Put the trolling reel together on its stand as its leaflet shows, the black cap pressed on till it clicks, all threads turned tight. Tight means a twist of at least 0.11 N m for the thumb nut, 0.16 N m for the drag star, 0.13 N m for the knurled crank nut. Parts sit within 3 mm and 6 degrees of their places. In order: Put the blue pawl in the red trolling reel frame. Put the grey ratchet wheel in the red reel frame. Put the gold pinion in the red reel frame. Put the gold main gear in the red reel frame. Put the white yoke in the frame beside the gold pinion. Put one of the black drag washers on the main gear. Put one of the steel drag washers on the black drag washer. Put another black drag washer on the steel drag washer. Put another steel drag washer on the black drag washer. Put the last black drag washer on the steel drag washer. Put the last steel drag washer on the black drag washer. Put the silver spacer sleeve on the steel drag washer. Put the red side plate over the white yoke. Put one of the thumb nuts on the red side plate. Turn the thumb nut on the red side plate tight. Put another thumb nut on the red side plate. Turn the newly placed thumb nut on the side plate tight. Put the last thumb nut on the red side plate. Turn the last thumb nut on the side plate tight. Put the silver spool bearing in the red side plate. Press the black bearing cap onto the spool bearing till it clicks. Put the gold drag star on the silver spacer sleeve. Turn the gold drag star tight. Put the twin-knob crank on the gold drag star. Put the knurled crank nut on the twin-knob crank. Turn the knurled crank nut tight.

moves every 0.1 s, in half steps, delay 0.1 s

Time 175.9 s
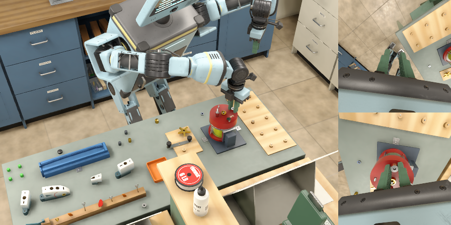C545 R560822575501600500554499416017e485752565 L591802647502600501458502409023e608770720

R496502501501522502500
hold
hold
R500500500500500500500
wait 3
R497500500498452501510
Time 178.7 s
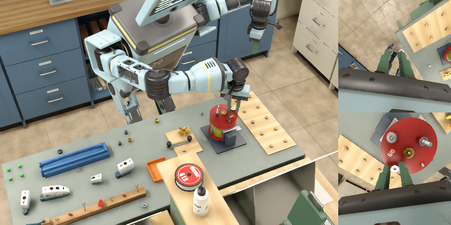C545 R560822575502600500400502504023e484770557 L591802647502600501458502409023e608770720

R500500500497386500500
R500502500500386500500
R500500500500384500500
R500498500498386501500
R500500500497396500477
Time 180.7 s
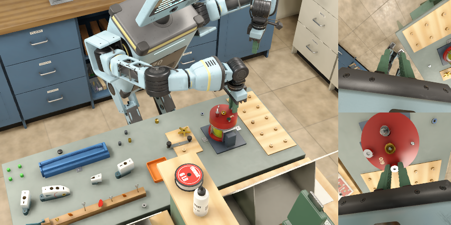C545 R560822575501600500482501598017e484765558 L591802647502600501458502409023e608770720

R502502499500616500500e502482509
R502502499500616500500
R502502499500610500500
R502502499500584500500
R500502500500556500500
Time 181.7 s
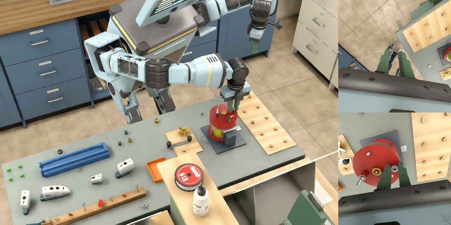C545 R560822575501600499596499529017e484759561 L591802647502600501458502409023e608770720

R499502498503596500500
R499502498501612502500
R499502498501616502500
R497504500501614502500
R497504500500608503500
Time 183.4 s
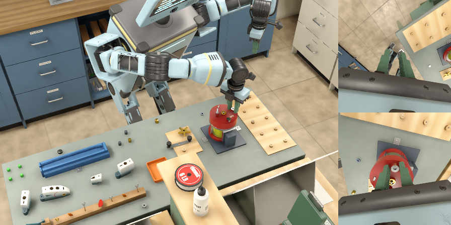C545 R560822575501600500580499439023e484755563 L591802647502600501458502409023e608770720

R502500499500386500500
R500500500500386500500
R500500500499386498500
R501500502499386498500
R500500500500386500500
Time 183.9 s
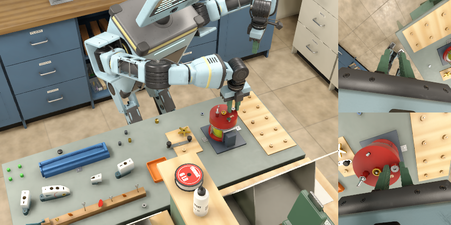C545 R560822575501600499590499543023e484760560 L591802647502600501458502409023e608770720

R500500500498384501500
R502500499499386498500e498510494
R500500500500386500500
R500498500498386501500
R500500500500384500500
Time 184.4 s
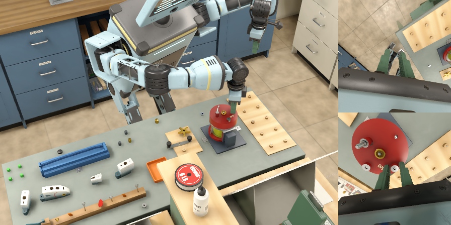C545 R560822575501600499492501600023e484765558 L591802647502600501458502409023e608770720

R500500500500384500500
R500500500499386498500
R501502502499386498500
R500500500498386501500
R500500500498386501500
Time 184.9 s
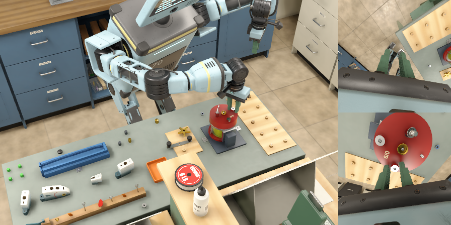C545 R560822575502600500407501537023e484770557 L591802647502600501458502409023e608770720

R501500502500384500500
R500500500498384501500e500506500
R500500500498386501500
R500500500500386500500
R500500500500384500500
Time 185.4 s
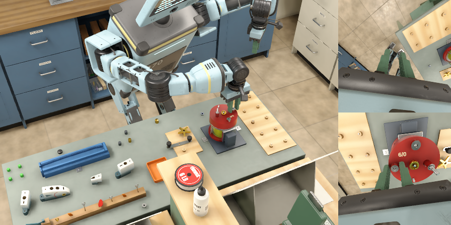C545 R560822575501600501425501434023e485773557 L591802647502600501458502409023e608770720

R499500498497384500500
R500500500497392500477
R500500500500466500500
R500500500501556502500
R500500500502604499500e497488500
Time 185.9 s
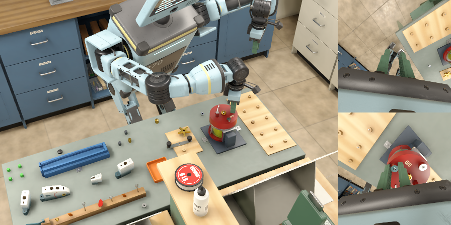C545 R560822575501600500462500407017e485774557 L591802647502600501458502409023e608770720

R500500500502614499500
R500500500503614500500
R500500500503616500500
R500500500502616499500e497488500
R500502500500614500500
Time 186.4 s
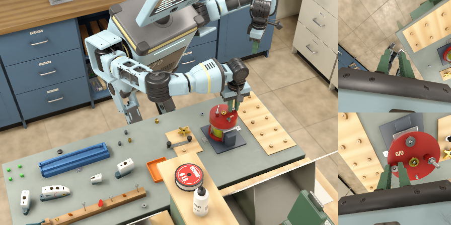C545 R560822575501600500400501492017e484771557 L591802647502600501458502409023e608770720

R500502500502614499500
R500502500502616499500
R502502499500616500500e498484504
R503502500500614500500
R502502499502614499500
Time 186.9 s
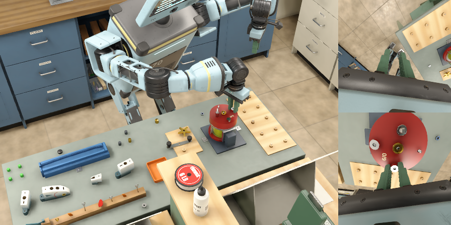C545 R560822575501600499448501585017e484767558 L591802647502600501458502409023e608770720

R502502499502614499500
R502502499500614500500e502480509
R502502499500614500500
R502502499500614500500
R502502499500616500500
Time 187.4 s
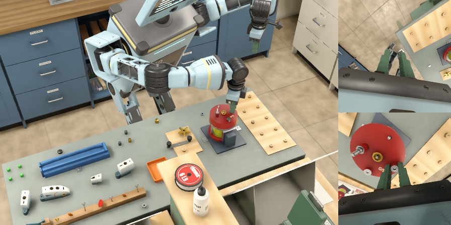C545 R560822575501600499552500585017e484763559 L591802647502600501458502409023e608770720

R500502500502616499500
R500502500502614499500
R500502500501614502500e502480512
R500502500501616502500
R500502500500614500500
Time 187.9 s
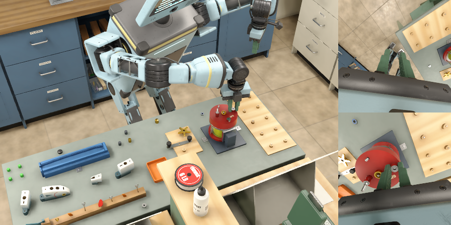C545 R560822575501600500600499492017e484758561 L591802647502600501458502409023e608770720

R500504500500614500500
R500504500500616500500
R498504501500612500500
R497504500500574500500
R498504501501528502500
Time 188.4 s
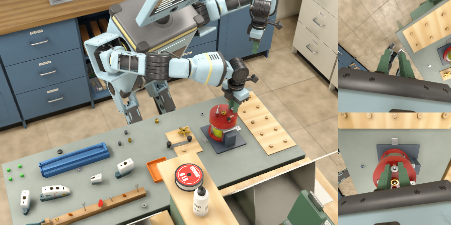C545 R560822575501600500549499413017e485754564 L591802647502600501458502409023e608770720

hold
hold
R500500500500500500500
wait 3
R500500500500490500510
R500502500500452500506
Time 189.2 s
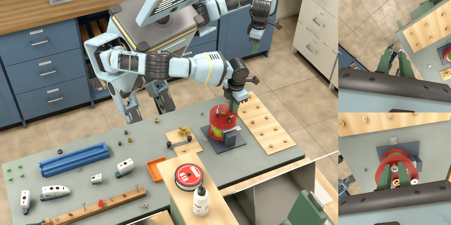C545 R560822575501600500547499412017e485754564 L591802647502600501458502409023e608770720

R500502500500412500500
R500502500500394500500
R499500498500392500500
R499500498500392500500
R500500500499392498500
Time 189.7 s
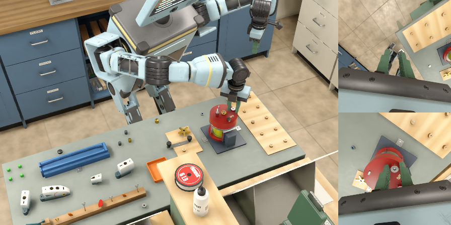C545 R560822574501600500598499479023e484759561 L591802647502600501458502409023e608770720

R501500502499390498500
R500500500498390501500
R502500499498392501500
R502500499500392500500
R500500500500392500500
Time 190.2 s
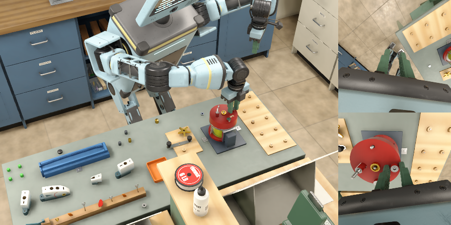C545 R560823575501600499567500574023e484764559 L591802647502600501458502409023e608770720

R500500500500392500500e500508497
R500500500499392498500
R500500500499392498500
R500500500500392500500
R500500500498392501500
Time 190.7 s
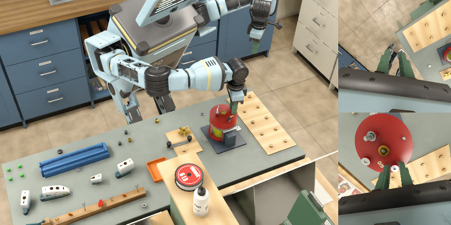C545 R560823575502600499470501595023e484768557 L591802647502600501458502409023e608770720

R500500500498392501500
R501500502500390500500
R500500500500390500500
R500500500500392500500
R500500500498392501500
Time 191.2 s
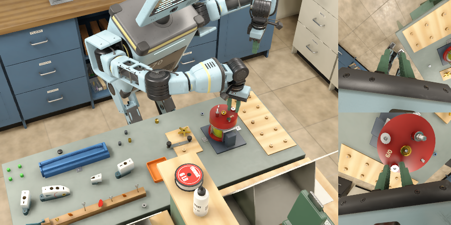C545 R560822575501600500402501522023e484771557 L591802647502600501458502409023e608770720

R500500500498392501500
R500500500500392500500
R500500500500390500500e500500500
R500500500499390498500
R500500500499406498477
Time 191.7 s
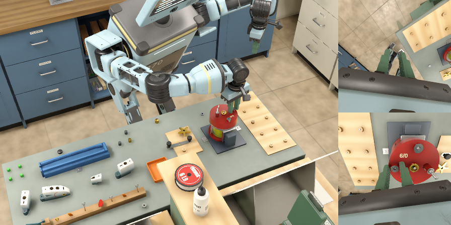C545 R560822575501600500432501427023e484773556 L591802647502600501458502409023e608770720

R500500500500484500500
R500500500501566502500
R500500500501602502500
R500500500500610500500
R500500500500610500500
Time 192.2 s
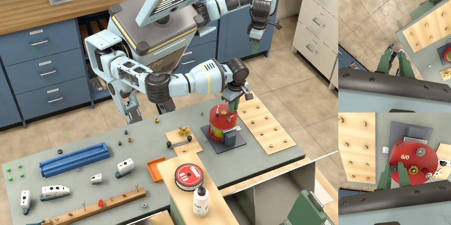C545 R560823575501600500421501439017e484773556 L591802647502600501458502409023e608770720

R500500500502608499500
R500500500502608499500e501488502
R501500502502608499500
R501500502502608499500
R501500502502608499500
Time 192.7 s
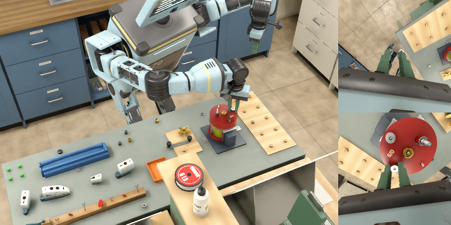C545 R560823575501600500412501547017e484770557 L591802647502600501458502409023e608770720

R503500500502608499500e497486503
R503500500502610499500
R503500500500610500500
R502500499500608500500
R502500499502608499500e499482506 Le500500500
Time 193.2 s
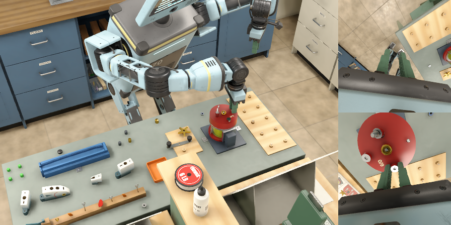C545 R560823575501600499497501600017e484766558 L591802647502600501458502409023e608770720

R502502499502608499500
R502502499500608500500
R502502499500604500500
R502500499500496500500
R500500500
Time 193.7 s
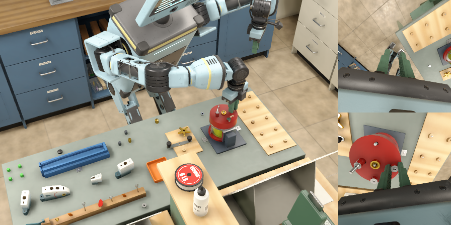C545 R560822575501600499577500564017e484763559 L591802647502600501458502409023e608770720

hold
hold
hold
R500500500500548500500
R500500500500596500500
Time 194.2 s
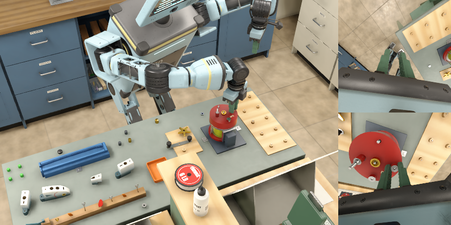C545 R560822575501600499573500569016e484764559 L591802647502600501458502409023e608770720

R500500500500614500500e498482507
R500502500500616500500
R500502500500616500500
R500500500500610500500e500480510
R500500500500568500500
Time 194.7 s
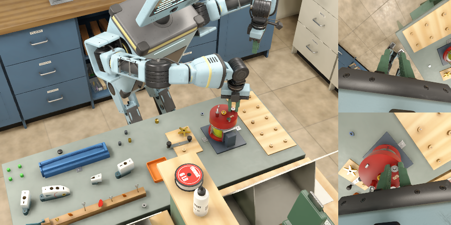C545 R560823575501600499598499478017e484760561 L591802647502600501458502409023e608770720

R500500500500524500500
hold
hold
R500500500500500500510
R500500500500500500507
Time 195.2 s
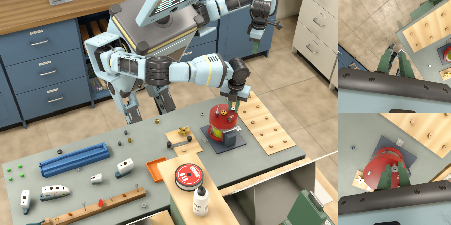C545 R560823575501600499591499459022e485758562 L591802647502600501458502409023e608770720

hold
hold
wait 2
R500472500500494500500
R497444497500484500505
R487424490497458500500
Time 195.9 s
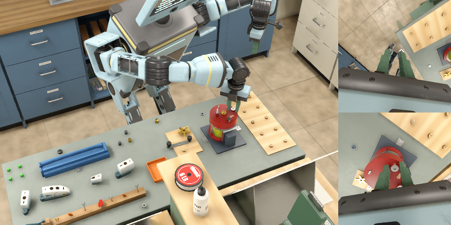C545 R560818575501600499593499463023e484756562 L591802647502600501458502409023e608770720

R469420481496434498500
R445436465496424498500
R424462449496422501500
R415484443497424503500
R413494442496424501500
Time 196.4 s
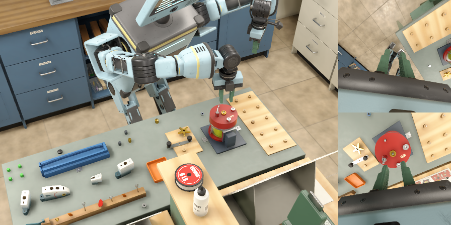C545 R546802566503600496597498526028e466751552 L591802647502600501458502409023e608770720

R413500442496422501500e409510453
R412502443495422504500e409510461
R412504443494422505500
R413504445494424505500
R413504442494424505500
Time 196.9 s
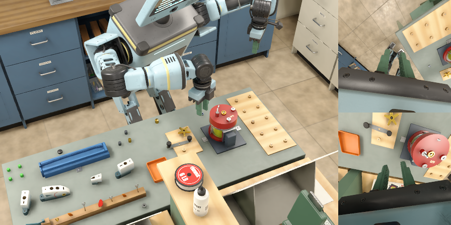C545 R521803551504600494553503585028e440755541 L591802647502600501458502409023e608770720

R413502442494422505500
R412502443494422505500
R412504443494422505500
R413504442492424506500e414524503
R415502443492424506500e417522509
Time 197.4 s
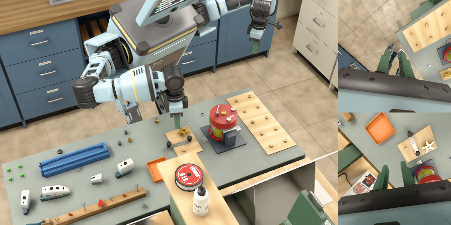C545 R496804535506599491482510598028e414763540 L591802647502600501458502409023e608770720

R415502443492422506500e418526513
R413506442492422509500e425530515
R416508439492424509500e430528519
R420510434491424508500
R427518428490424510500
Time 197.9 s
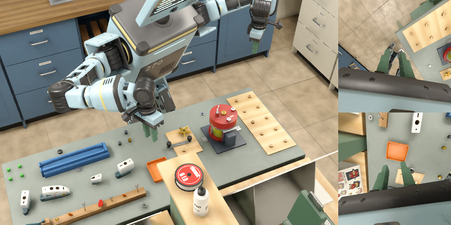C545 R474805521508599489425513565028e397769543 L591802647502600501458502409023e608770720

R438528424490422510500
R459540419490422510500
R484550417490424510500
R509560423489424512500e524508488
R527570429488426510500e539504481
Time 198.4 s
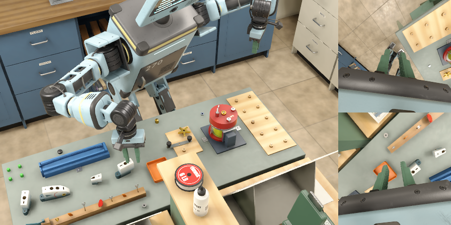C545 R460814500509599486400509497028e390776546 L591802647502600501458502409023e608770720

R533578439491442508500e543514480
R531586449494462505500e543522480
R524588462497482503500
R517584476
R511570488
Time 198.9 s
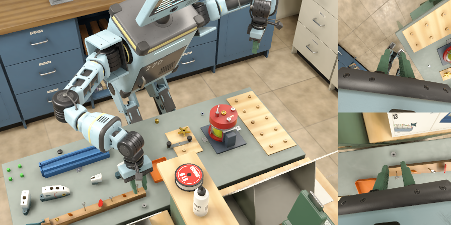C545 R467838483509598483412500453028e402782540 L591802647502600501458502409023e608770720

R509550492
R505526496
hold
hold
R502512499
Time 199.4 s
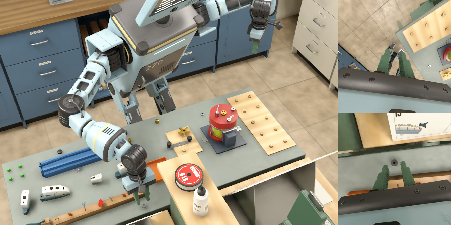C545 R468847481510598483412500453028e403784539 L591802647502600501458502409023e608770720

R505526496
R505530496
R505526496
R502516499
hold
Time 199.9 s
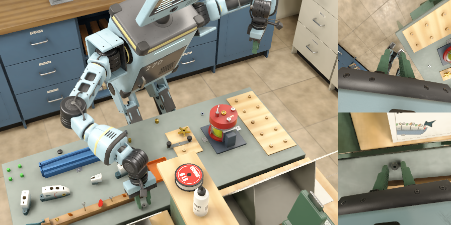C545 R469854480510598483412500453028e405787539 L591802647502600501458502409023e608770720

hold
R500500500500500500472
hold
hold
hold
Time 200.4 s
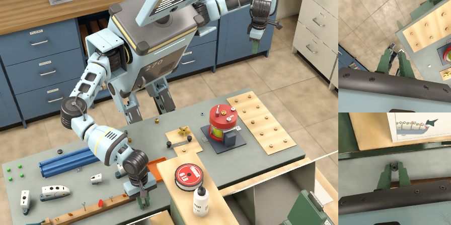C545 R469854480510598483412500453017e405787539 L591802647502600501458502409023e608770720

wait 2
R498472504
R495442509
R491416515
R490402519e476464509
R492398525500494500500e479460509
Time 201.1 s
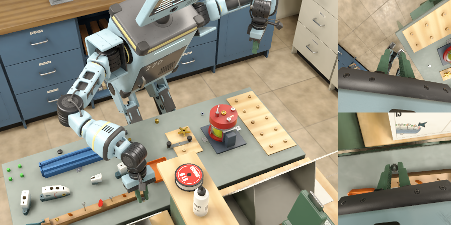C545 R468843482510598483412500453017e402783540 L591802647502600501458502409023e608770720

R495402535501486502500
R503418557501480502500
R512440581501476502500
R524456592500474500500
R533470597500472500500
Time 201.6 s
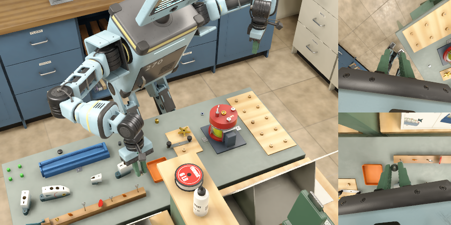C545 R469817499512598484421500439017e394775544 L591802647502600501458502409023e608770720

R542480595502474499500
R554484593502474499500e519486495
R561488590501472502500e532482489
R564490587501472502500e543482486
R567492585502472499500e548480486
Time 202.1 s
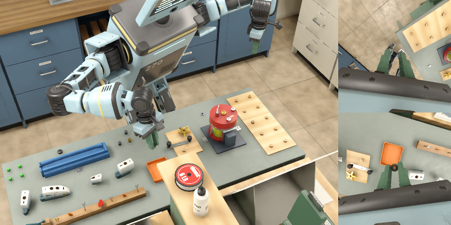C545 R482812524515598487439499420017e400772542 L591802647502600501458502409023e608770720

R569494583502472499500
R570496582502474499500
R573494580502474499500
R572496578500472500500e579480492
R572496578500472500500e583478497
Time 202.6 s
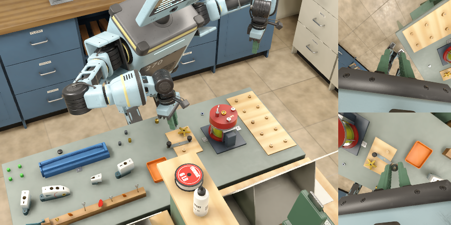C545 R502811547518598492462500407017e419766538 L591802647502600501458502409023e608770720

R573496580502474499500e589482502
R575496578502474499500e586486504
R574496577500472500500e593486512
R575494575500472500500e595488518
R581496570502474499500e593494522
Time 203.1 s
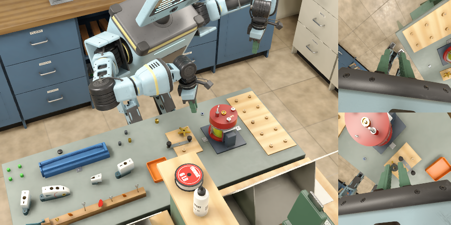C545 R523810568519598497488499401017e445762540 L591802647502600501458502409023e608770720

R582500562502474499500e590496527
R579514546499474498500
R571530530499478498500
R544540516502484499500
R517540504502490499500
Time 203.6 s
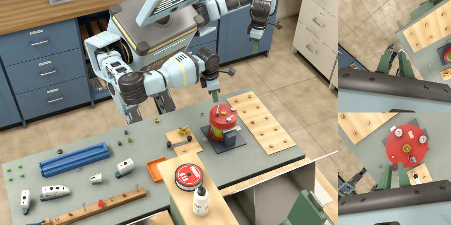C545 R545814581519598502511500401017e465765546 L591802647502600501458502409023e608770720

R503526500
hold
R500500500
hold
hold
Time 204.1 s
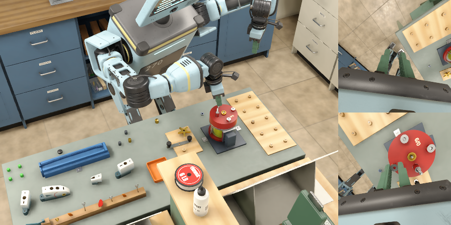C545 R546818581519598502514500401017e466767545 L591802647502600501458502409023e608770720

R500504497
R500508497500502500500
R502508499
R500508500
R500510500
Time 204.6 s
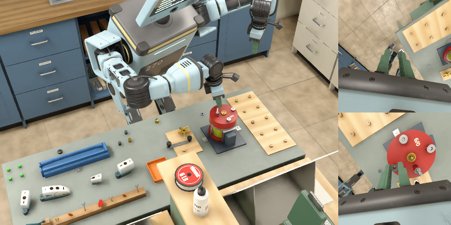C545 R546820581519598502513500401017e466768545 L591802647502600501458502409023e608770720

R500510500
R500500500
hold
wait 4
R500494500
R500490500
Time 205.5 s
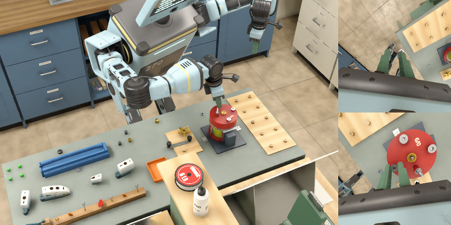C545 R546820581519598502513500401017e466768545 L591802647502600501458502409023e608770720

R500492500
hold
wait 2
R500502500
R500506500497500500500
R500510500
